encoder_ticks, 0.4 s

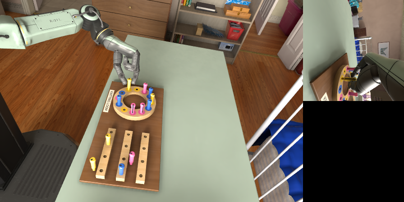R joints -48 -7 98 -58 -75 26, 474 139 75, 26 -66 -71, 96 27 10, 4, tips 19 41 149, 21 73 150, 8 54 75, -14 52 67. Torso joints 746. Camera 573 -467 582, 0 71 -70, 98 13 13
1503,1965,3164,1383,1189,2347,4,19,41,149,21,73,150,8,54,75,-14,52,67,746

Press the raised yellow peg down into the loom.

1559,1938,3265,1505,1223,2251,10,19,36,149,20,77,150,8,52,87,-13,50,77,746
